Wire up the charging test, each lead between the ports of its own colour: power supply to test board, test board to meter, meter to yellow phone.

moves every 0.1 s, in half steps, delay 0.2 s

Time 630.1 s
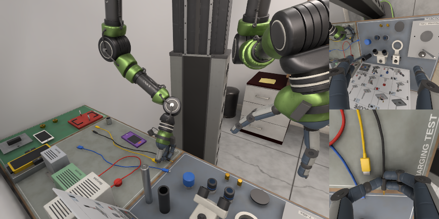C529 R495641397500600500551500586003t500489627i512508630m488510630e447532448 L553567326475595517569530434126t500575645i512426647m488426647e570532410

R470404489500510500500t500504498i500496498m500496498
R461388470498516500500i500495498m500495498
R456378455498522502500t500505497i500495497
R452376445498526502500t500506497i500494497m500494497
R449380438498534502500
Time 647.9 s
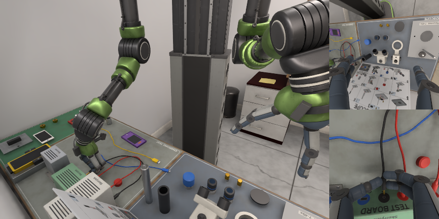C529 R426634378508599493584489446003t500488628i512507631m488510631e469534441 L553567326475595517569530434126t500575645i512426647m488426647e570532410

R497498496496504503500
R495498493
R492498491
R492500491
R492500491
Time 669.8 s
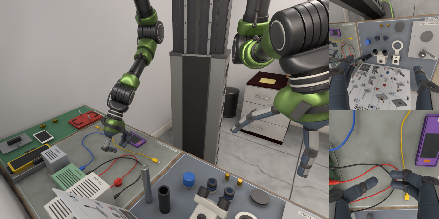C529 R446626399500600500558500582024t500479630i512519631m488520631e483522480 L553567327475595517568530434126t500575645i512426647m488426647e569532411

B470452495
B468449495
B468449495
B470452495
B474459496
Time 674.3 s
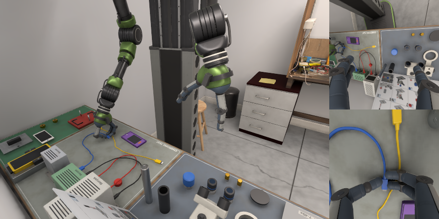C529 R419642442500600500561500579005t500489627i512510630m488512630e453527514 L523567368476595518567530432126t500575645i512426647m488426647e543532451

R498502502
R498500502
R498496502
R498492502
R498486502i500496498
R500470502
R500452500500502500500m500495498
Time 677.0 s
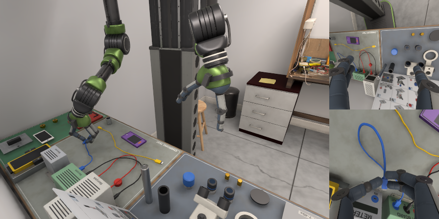C529 R407624410500600501598500482005t500488628i512510630m488512630e441534484 L523567368476595518567530432126t500575645i512426647m488426647e543532451

R476526453502538500500
R474540454500528500500
R475544462500516500500
R479538471
R487524484
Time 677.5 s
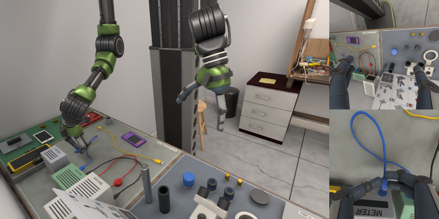C529 R403628400501600501589500454005t500488628i512510630m488512630e436533466 L523567368476595518567530432126t500575645i512426647m488426647e543532451

hold
hold
hold
hold
hold
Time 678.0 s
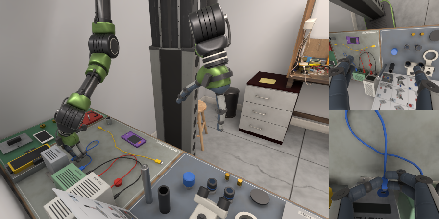C529 R400633395501600501587500451005t500488628i512510630m488512630e434531457 L523567368476595518567530432126t500575645i512426647m488426647e543532451

R500500502499500504500
R498500502496500511500
R498500502491498518500
R499500504488498522500
R499500504489496522500
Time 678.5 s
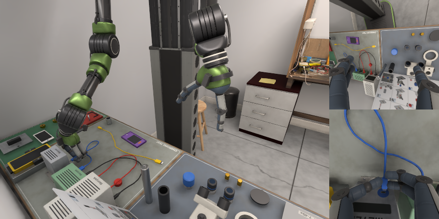C529 R400634395498600500587502451005t500488628i512510630m488512630e434532457 L523567368476595518567530432126t500575645i512426647m488426647e543532451

R498500502491498518500
R496500499
R495500495
R492498491
R492498491
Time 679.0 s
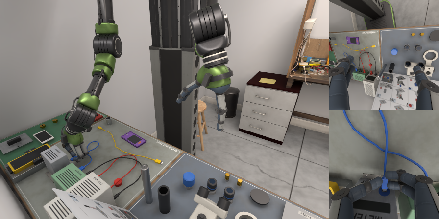C529 R399634395485599493587510452005t500488628i512510630m488512630e436533461 L523567368476595518567530432126t500575645i512426647m488426647e543532451

R493498493
R495498495
R495498495
hold
hold
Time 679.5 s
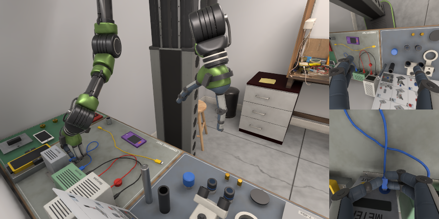C529 R398634394485599493587510452005t500489628i512510630m488512630e436532460 L523567368476595518567530432126t500575645i512426647m488426647e543532451

hold
R500498500
R505498505
R510498511
R511500514
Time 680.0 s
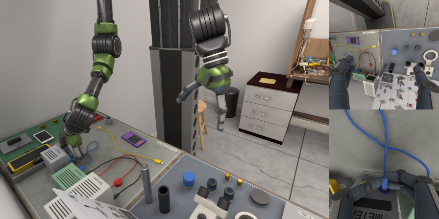C529 R398634394485599493587510452005t500489628i512510630m488512630e436532460 L523567368476595518567530432126t500575645i512426647m488426647e543532451

hold
R505498507
hold
hold
hold
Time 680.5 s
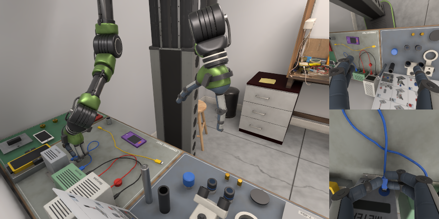C529 R400634396485599493587510452005t500489628i512509630m488512631e436533462 L523567368476595518567530432126t500575645i512426647m488426647e543532451

R500498502504500499500
R500498500510502496500
R498498498515504493500
R497498496519504491500
R498498498519504491500
R498498498515504493500
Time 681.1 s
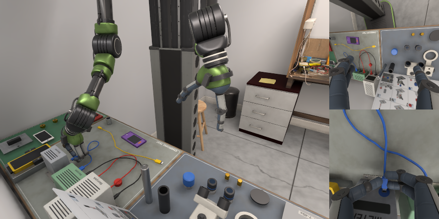C529 R400634396487599497587510452005t500489628i512509630m488512631e436532459 L523567368476595518567530432126t500575645i512426647m488426647e543532451

R497498496510502496500
R495498497
R493498495
R493500495
R493498493
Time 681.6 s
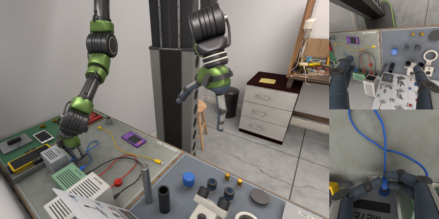C529 R399634395491599507586511451005t500489628i512509630m488512631e433529451 L523567368476595518567530432126t500575645i512426647m488426647e543532451

R493498493
Rt500502500i500498500m500497499
hold
R498498498t500501500m500497499
Rt500502499i500497499m500496498
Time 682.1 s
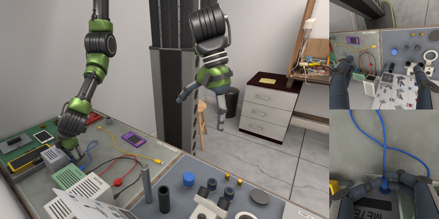C529 R398634394491599508586511451003t500490627i512508630m488511630e433529449 L523567368476595518567530432126t500575645i512426647m488426647e543532451

hold
Rt500503499m500495498
Ri500497498
R502498502
R505498507
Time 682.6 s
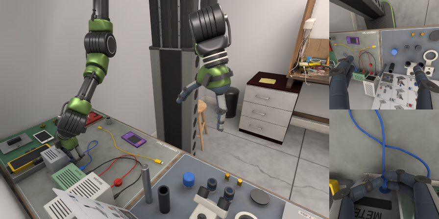C529 R398634394491599508586512451002t500490628i512508630m488511631e433529449 L523567368476595518567530432126t500575645i512426647m488426647e543532451

R510500511t500502499i500498499m500496498
R511500516t500501500m500497499
R510500512m500498499
hold
R503500506
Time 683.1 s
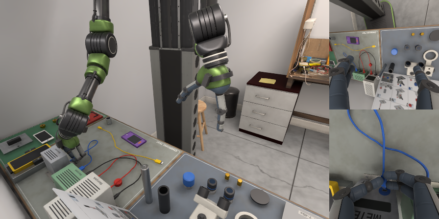C529 R399634395491599507586511451002t500490629i512507629m488510631e434530452 L523567368476595518567530432126t500575645i512426647m488426647e543532451

Ri500500501
Rt500501500
Rm500499500
hold
hold
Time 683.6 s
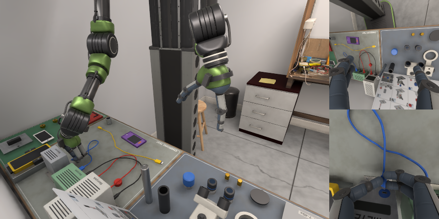C529 R400634396491599507586511451002t500489629i512507630m488510631e434530452 L523567368476595518567530432126t500575645i512426647m488426647e543532451

hold
R509498517498496498500
R520500533495490495500
R532500556495482493500
R538502569492478491500
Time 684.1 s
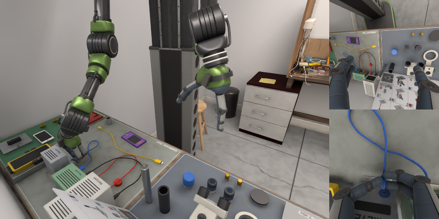C529 R400634396491599507587511451002t500489630i512508630m488510631e434530453 L523567368476595518567530432126t500575645i512426647m488426647e543532451

R541502576492476491500
R541504576492476489500
R539508575494476491500
R537512573497476492500
R534518571497474494500
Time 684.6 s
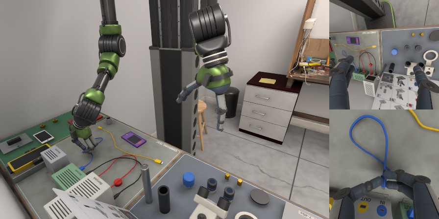C529 R407634409497600502593504464002t500489630i512508630m488510631e439534475 L523567368476595518567530432126t500575645i512426647m488426647e543532451

R529522566497476496500
R523526551500482498500
R513524532500488500500
R507520515t500498500i500502500m500501500
Rt500495500i500507500m500505500
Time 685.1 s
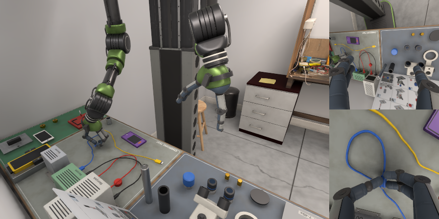C529 R414638423501600500598499480002t500489630i512508630m488510631e441534491 L523567368476595518567530432126t500575645i512426647m488426647e543532451

R500506502t500493500i500509500m500507500
R500504500t500494500i500508500m500506500
Rm500504500
R500502502
R500502502
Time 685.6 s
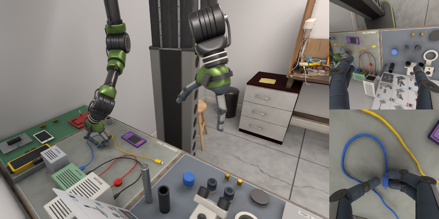C529 R414641425500600500599500483016t500483630i512516630m488516631e441534491 L523567368476595518567530432126t500575645i512426647m488426647e543532451

hold
R500502500
hold
hold
hold
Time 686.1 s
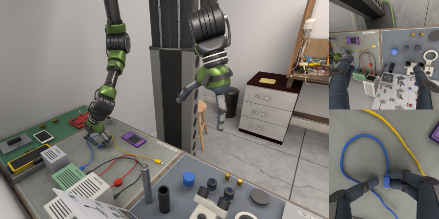C529 R414641425500600500599500483019t500482630i512517630m488518631e441534490 L523567368476595518567530432126t500575645i512426647m488426647e543532451

hold
R502500502500504500500
R505500503500508500500
R507498503500514500500
R509500503500516502500
R507502503500514502500
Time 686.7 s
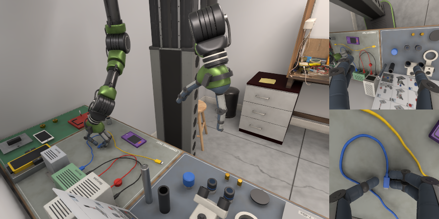C529 R415642425500600500598500481019t500482630i512517630m488518631e441534490 L523567368476595518567530432126t500575645i512426647m488426647e543532451

R505506503498510500500
R503508504500506500500
R503512504
R503512504
Rt500504501i500495500m500495500
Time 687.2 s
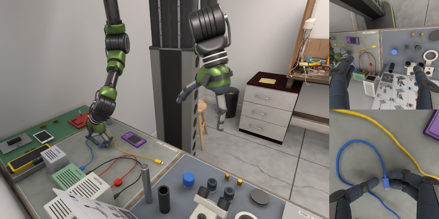C529 R416642425499600500596500472019t500482629i512517630m488518631e441534489 L523567368476595518567530432126t500575645i512426647m488426647e543532451

Rt500503501
R501510504500500498500t500503501i500495500m500495500
R501510504t500503501i500495500m500495500
hold
Rt500498501i500501500m500500501
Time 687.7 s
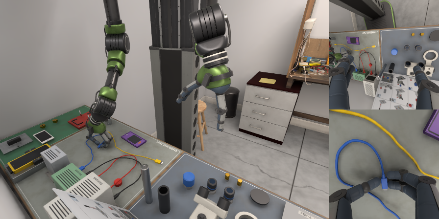C529 R416642425499600500596501472011t500485628i512513630m488513630e441534488 L523567368476595518567530432126t500575645i512426647m488426647e543532451

Rt500501501i500499500m500498500
Rt500503499i500498499m500497499
Rt500505499i500496499m500496499
hold
Rm500496499
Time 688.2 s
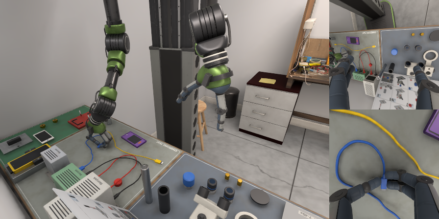C529 R416642425500600500596500472007t500486627i512510630m488511630e441534488 L523567368476595518567530432126t500575645i512426647m488426647e543532451

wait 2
R501504504
R501502504
R501500504
R501496504
R501492504
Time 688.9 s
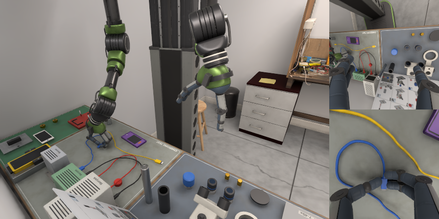C529 R416642425500600500596500472005t500487627i512509630m488511630e441534488 L523567368476595518567530432126t500575645i512426647m488426647e543532451

R500486502t500504498i500497498m500495498
R500468500
R497452492500502500500
R482442463500512500500
R465444427500520500500
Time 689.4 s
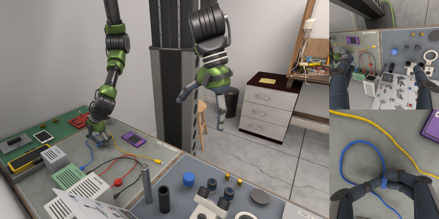C529 R416638425500600500596500472005t500488628i512509630m488511630e441534491 L523567368476595518567530432126t500575645i512426647m488426647e543532451

R450450397500528500500
R444460384502530500500
R446484393502526500500
R451508413502520500500
R464526441
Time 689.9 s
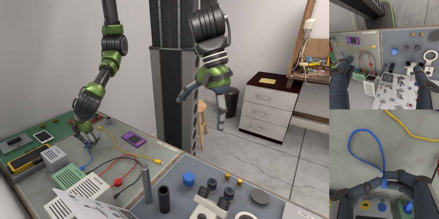C529 R407629406500600500590500456005t500488628i512509630m488511630e438534473 L523567368476595518567530432126t500575645i512426647m488426647e543532451

R474530464
R487522484
R493512493
hold
hold
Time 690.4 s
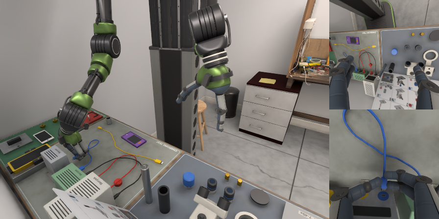C529 R401634397500600501587500451005t500488628i512509630m488511630e434532459 L523567368476595518567530432126t500575645i512426647m488426647e543532451

hold
R497498496498500502500
R492498491
R490498488499500504500
R489500486499502504500
R490500488
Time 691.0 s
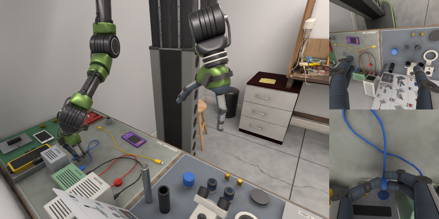C529 R400634396499600500587501451005t500488628i512509630m488511630e434532458 L523567368476595518567530432126t500575645i512426647m488426647e543532451

R490500489
R490498491
R493496493
hold
R495498495
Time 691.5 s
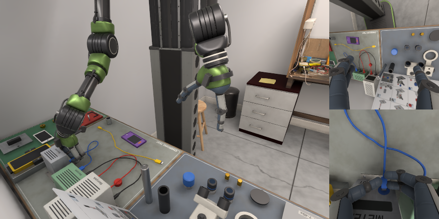C529 R399634394498600500587502451005t500488628i512509630m488511631e433531455 L523567368476595518567530432126t500575645i512426647m488426647e543532451

hold
hold
hold
R493496493
R490496488
